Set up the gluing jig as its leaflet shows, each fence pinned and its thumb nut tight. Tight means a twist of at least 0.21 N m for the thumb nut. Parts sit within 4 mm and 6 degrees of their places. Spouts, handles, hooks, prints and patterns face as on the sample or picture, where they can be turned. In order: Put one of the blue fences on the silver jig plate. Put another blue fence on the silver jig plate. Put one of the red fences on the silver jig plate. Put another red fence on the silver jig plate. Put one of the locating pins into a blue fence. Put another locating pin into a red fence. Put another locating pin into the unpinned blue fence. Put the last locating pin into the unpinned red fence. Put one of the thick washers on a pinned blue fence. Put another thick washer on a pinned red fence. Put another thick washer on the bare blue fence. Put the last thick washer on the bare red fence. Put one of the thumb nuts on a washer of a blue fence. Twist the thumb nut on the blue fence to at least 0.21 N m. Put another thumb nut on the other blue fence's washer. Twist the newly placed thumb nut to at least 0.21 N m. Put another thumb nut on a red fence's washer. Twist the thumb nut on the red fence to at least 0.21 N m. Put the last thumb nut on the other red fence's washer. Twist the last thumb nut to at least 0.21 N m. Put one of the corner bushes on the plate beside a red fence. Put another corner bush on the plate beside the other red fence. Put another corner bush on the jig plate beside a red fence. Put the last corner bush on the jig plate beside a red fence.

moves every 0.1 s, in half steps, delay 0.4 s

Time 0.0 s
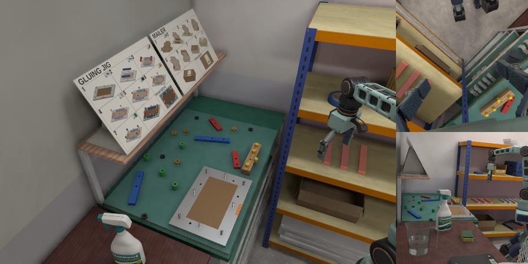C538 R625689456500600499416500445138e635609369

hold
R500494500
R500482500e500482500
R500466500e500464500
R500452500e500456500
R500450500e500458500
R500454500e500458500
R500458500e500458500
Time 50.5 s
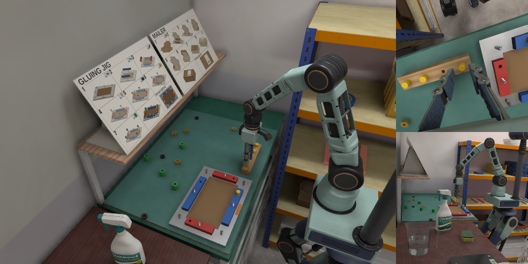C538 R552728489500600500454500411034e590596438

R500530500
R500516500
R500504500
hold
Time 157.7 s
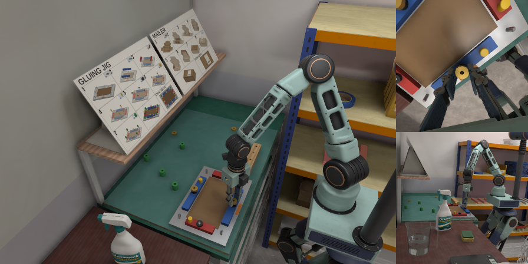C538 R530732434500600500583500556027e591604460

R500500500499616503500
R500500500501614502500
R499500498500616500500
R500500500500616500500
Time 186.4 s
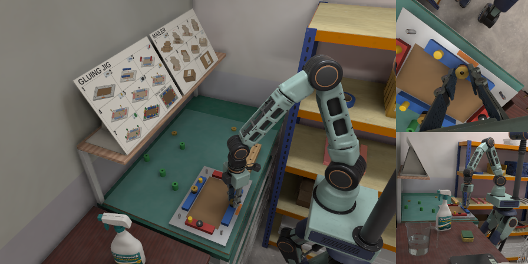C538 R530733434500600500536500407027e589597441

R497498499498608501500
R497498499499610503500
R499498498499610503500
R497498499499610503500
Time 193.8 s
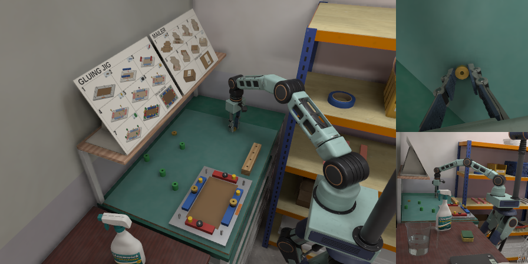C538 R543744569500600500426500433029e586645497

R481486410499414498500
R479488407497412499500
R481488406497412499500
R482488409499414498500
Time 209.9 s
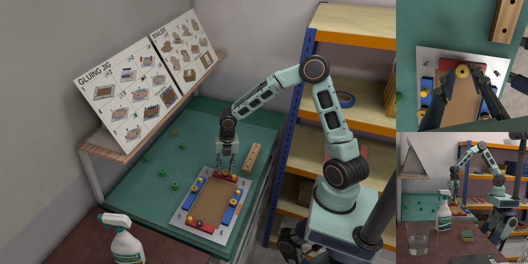C538 R524732474500600500600500509035e593607467

hold
hold
hold
R500500500500526500465
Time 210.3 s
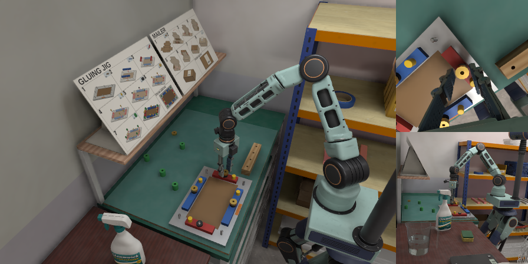C538 R524733474500600500572500570035e596610473

R500500500500554500500
R500500500500580500500
R500500500501596502500
R500500500501606502500
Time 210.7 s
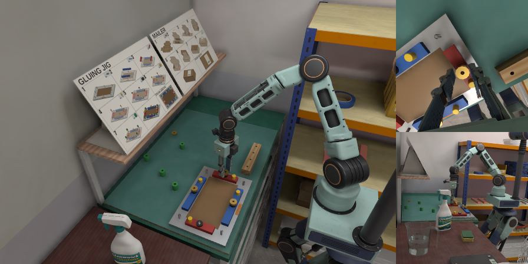C538 R524733474500600500567500574035e596611474

R500500500501610502500
R499500498500610500500
R499500498499608503500
R499500498499608503500
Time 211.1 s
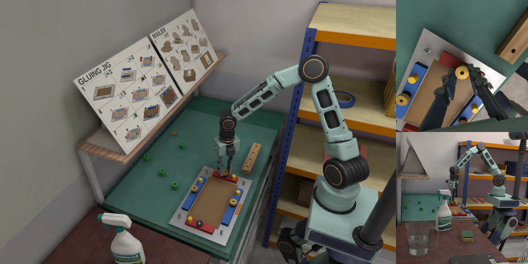C538 R524733475500600500596500528027e593608469

R499500498500610500500
R499500498500610500500e488492477
R499500498501610502500
R497500499501610502500
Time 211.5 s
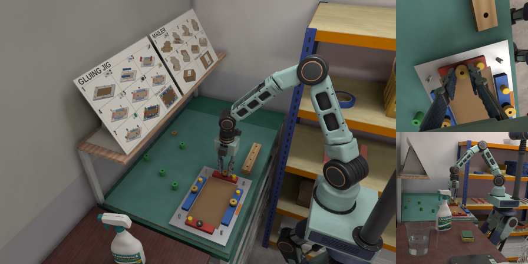C538 R525733475500600500586500449027e590605461

R497500499501610502500
R498500501499608503500
R498500501499610503500
R498500501500610500500
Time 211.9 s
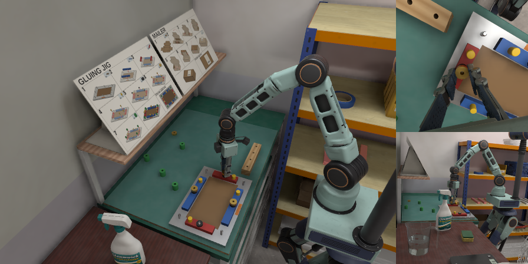C538 R525733475500600500520500402027e587603456

R498500501500610500500
R498500501501608502500
R498500501501608502500
R498500501499610503500
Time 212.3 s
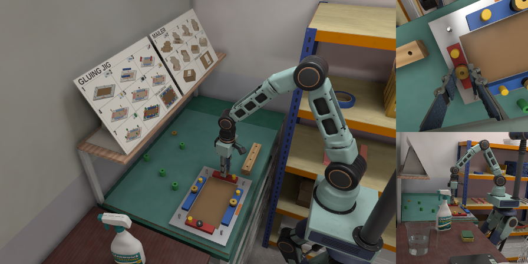C538 R525733475500600500442500419027e584602450

R498500501499610503500
R500500500501612502500
R500500500500610500500
R500500500500608500500
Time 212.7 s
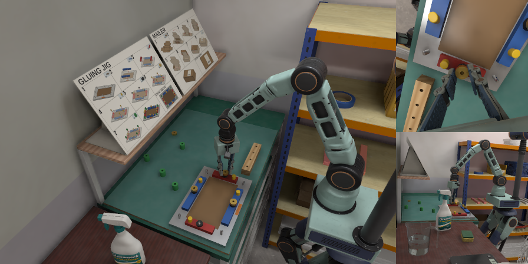C538 R525733475501600500401501488027e581602444

R500498500500608500500e492502482
R500498500500608500500
R500498500500604500500
R500498500500592500500
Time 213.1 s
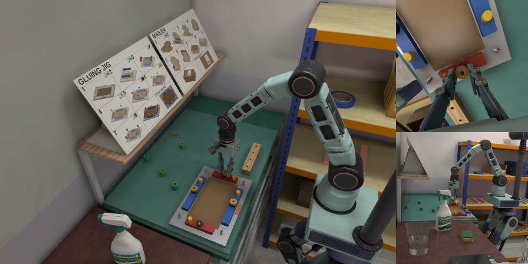C538 R525733475500600500424500565027e578602439

R500498500498576501500
R500498500498542501500
R500498500500514500500
hold
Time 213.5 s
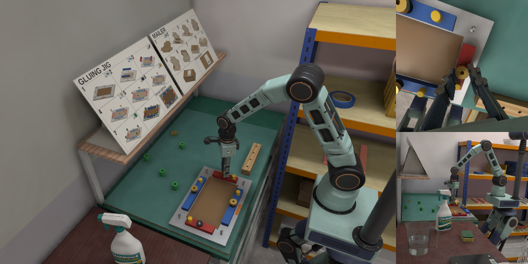C538 R525733475500600500494500600027e575603435

hold
hold
hold
hold
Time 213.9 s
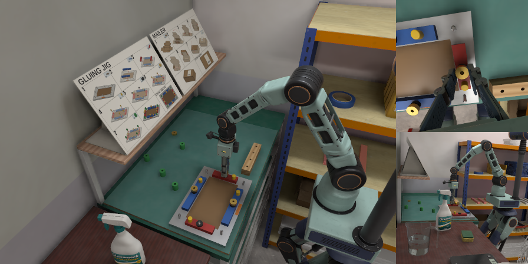C538 R525733475500600500530500595027e574603433

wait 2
R499496498500474500510
R499494498500446500508
R502492499500420500500
R502494499502402499500
R500498500502396499500
R500498500500392500500
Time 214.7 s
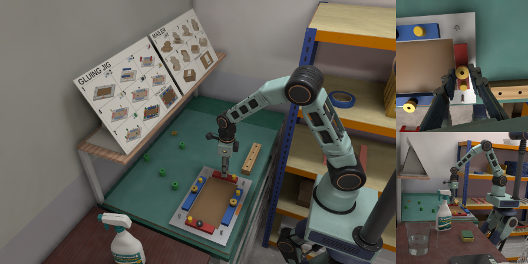C538 R524733475500600500517500599033e574603433

R501498502500390500500
R500500500500392500500
R499500498500390500500
R500500500500392500500
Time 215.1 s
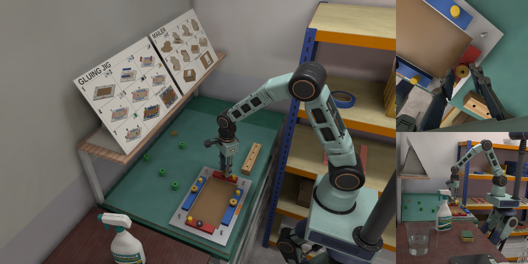C538 R525732475500600501447500585035e577602436

R503500501502390499500
R502500499502390499500e515500529
R500500500499392498500
R501500502499392498500
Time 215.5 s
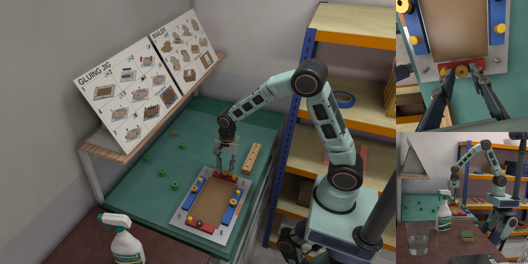C538 R524732475500600500402500518035e580602441

R500500500500392500500
R499500498500392500500
R500500500500392500500
R500500500502388499500
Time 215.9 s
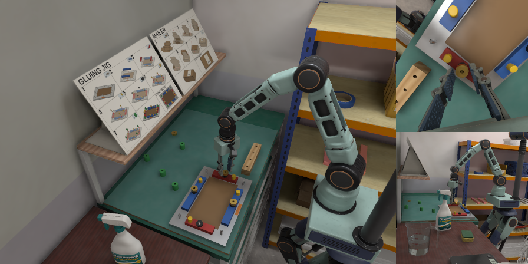C538 R525732475500600500420500440035e583601447

R500502500502392499500
R500502500499390498500
R501500502499390498500
R501498502500390500500
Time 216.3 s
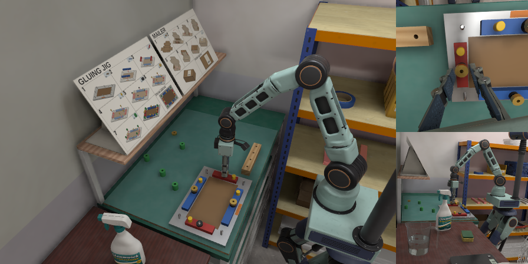C538 R525732475500600500489500401035e586602452

R499500498500390500500e517510534
R500502500502392499500
R499502503502390499500
R499502498499388498500
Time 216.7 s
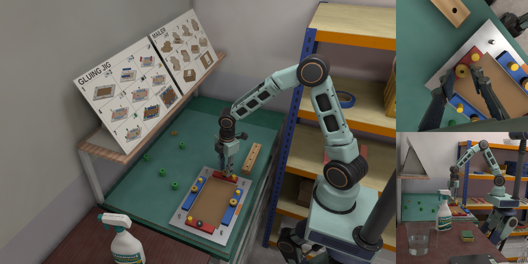C538 R525732475500600500566500425035e589603457

R500504500499392498500
R500504500500394500500
R500504500500410500500
R500504500500426500500
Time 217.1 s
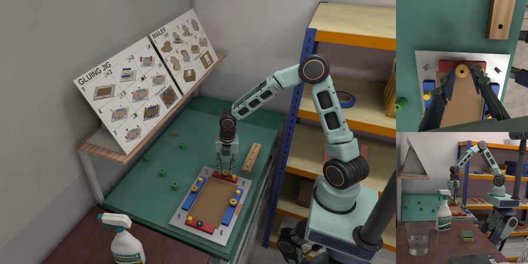C538 R524732475500600500600500498035e592605464

R500502500500458500500
R500502500500486500500
hold
R500500500
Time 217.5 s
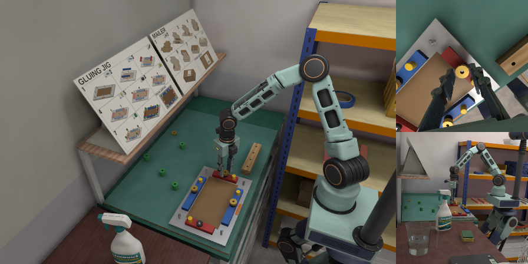C538 R524733474500600500576500565035e595609471

R500500500500506500465
R500500500500526500500
R500500500500552500500
R499500498500578500500
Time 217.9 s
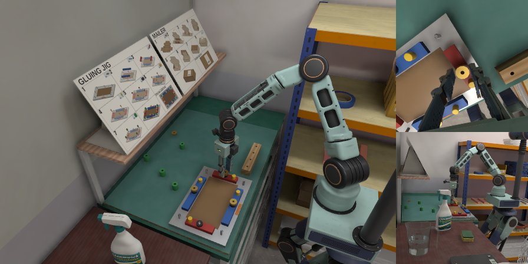C538 R524733474500600500567500574035e595610473

R499500498500596500500e489488474
R499500498501604502500
R499500498501608502500
R499500498499610503500
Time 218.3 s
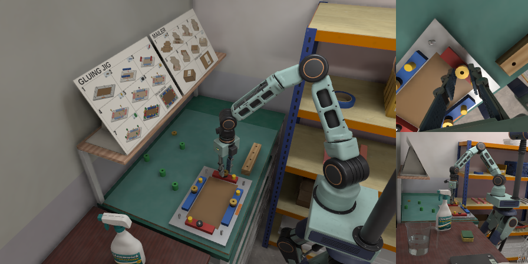C538 R524733475500600500585500553029e594609471

R499500498498612501500
R500498500498610501500
R500498500500608500500
R503500501501610502500
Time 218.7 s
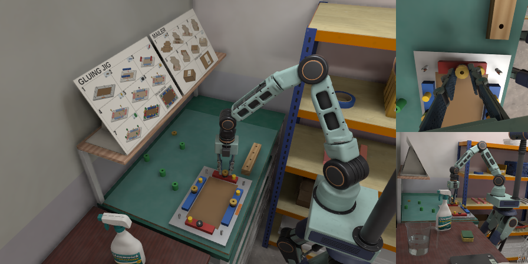C538 R524733475500600500597500477029e591606464

R502500499500612500500
R502500499500608500500
R504500498500608500500
R504500498500608500500
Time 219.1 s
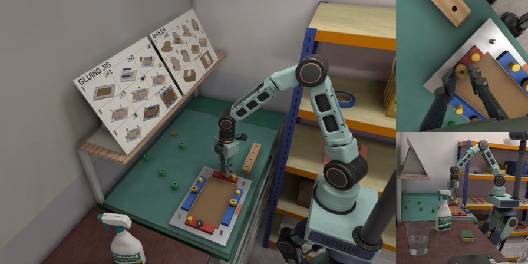C538 R524733474500600500549500413027e588604458

R504500498500610500500
R503498497498610501500
R503498497498610501500
R503500497498610501500
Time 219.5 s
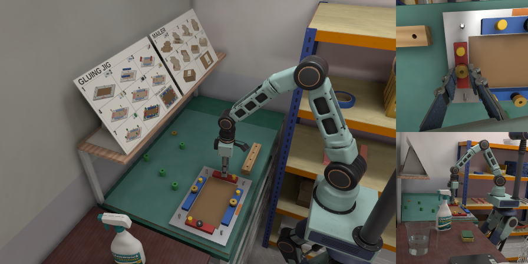C538 R524733475500600500469500405027e585603452

R500500496498608501500
R500500496498610501500
R500500496498610501500
R500500496498610501500
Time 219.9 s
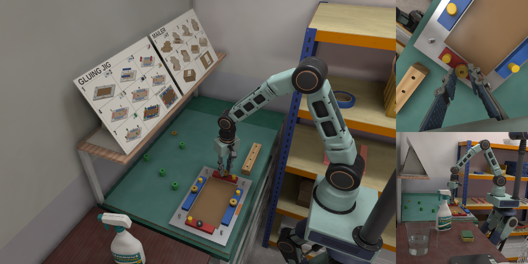C538 R525733475500600501409500458027e582602446

R498500496498610501500e491500484
R498500496498610501500
R498500496498608501500
R498500496498608501500
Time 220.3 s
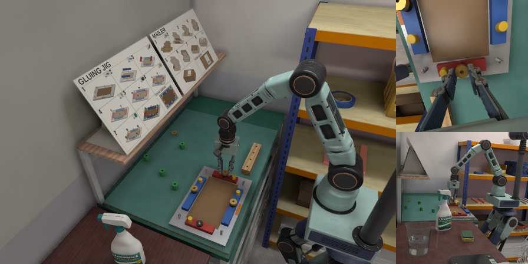C538 R525733475500600501408500538027e579602441

R497498497498606501500
R497498499498594501500
R497498499500572500500
R497498499500542500500
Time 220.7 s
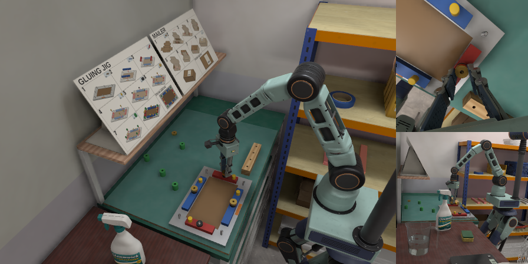C538 R525733475500600500465500594027e577602437

hold
hold
R497496499500472500510
R497494499500440500508
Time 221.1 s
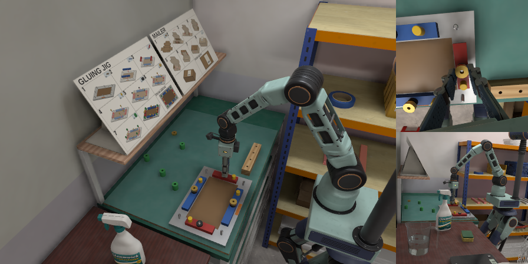C538 R525733475500600500527500596027e574603432

R499492498500414500500
R500494500500396500500
R500496500500388500500
R500498500500384500500
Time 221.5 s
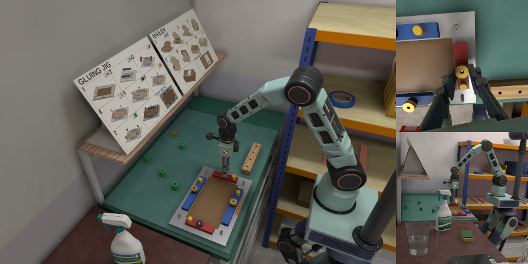C538 R525733475500600500517500599031e574603432

R500500500500384500500
R500500500500384500500
R500500500502388499500
R500500500502386499500
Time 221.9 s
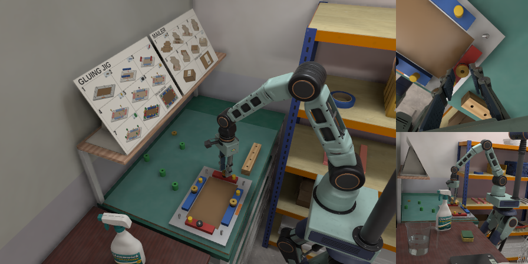C538 R525732475500600500443500582035e577602436

R502500499500386500500e519500529
R502500499500384500500
R501500502500384500500
R500500500499384498500
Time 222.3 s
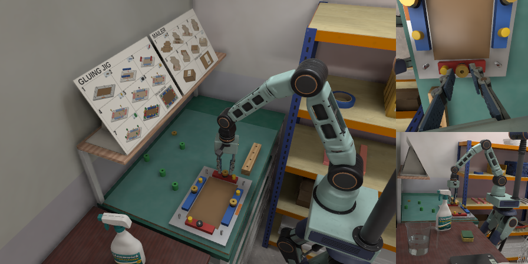C538 R525732475500600501400500509035e580601441

R500500500501384497500
R500500500502386499500
R500500500500386500500
R500500500499386498500
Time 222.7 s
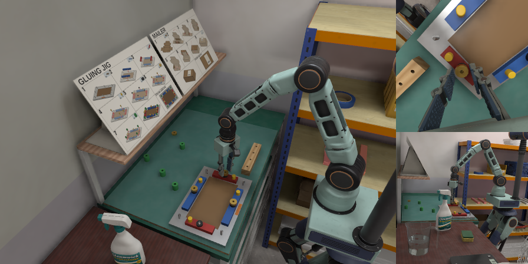C538 R525732475500600500429500429035e584601447

R500502500499384498500
R500502500500386500500e515506535
R501504502500384500500
R501506502500388500500
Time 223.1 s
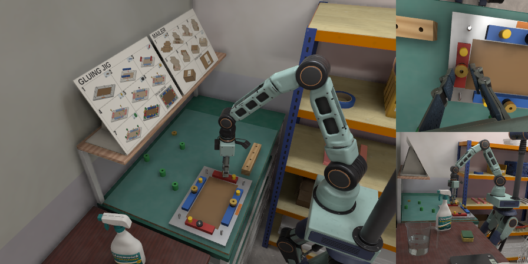C538 R525732475500600500507500400035e586602451

R499508498500400500500
R499506498502420499500
R500502500502454499500
hold
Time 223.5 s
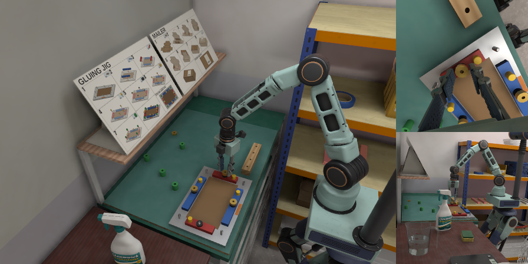C538 R525732475500600500580500440035e589603458

hold
hold
hold
hold
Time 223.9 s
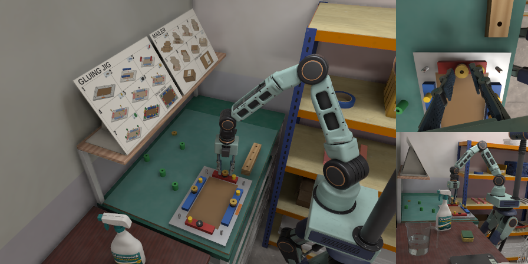C538 R524733474500600501599500485035e590605463

R500502500
hold
R500502500
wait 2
R500500500500528500465
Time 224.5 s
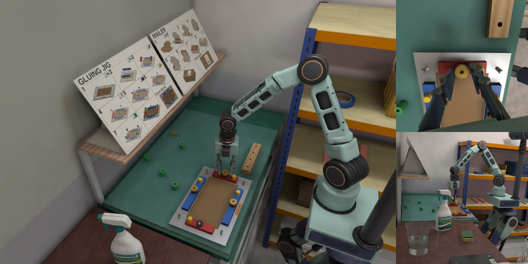C538 R524733474500600501599500484035e591605463

R500500500498558501500
R499500498498584501500
R500500500500604500500
R502500499500612500500
R502500499500612500500
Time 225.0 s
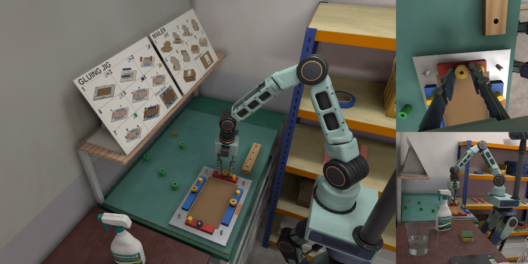C538 R525733474500600500596500471030e590605462

R502500499500616500500
R502500499500616500500
R502500499501616502500
R502500499501614502500
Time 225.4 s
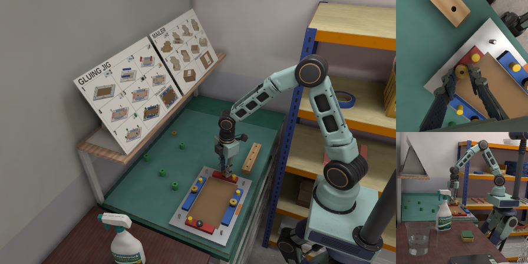C538 R524734475500600500549500413027e587604457

R501500497498616501500
R501500497498616501500
R501500497498616501500
R501500497498614501500
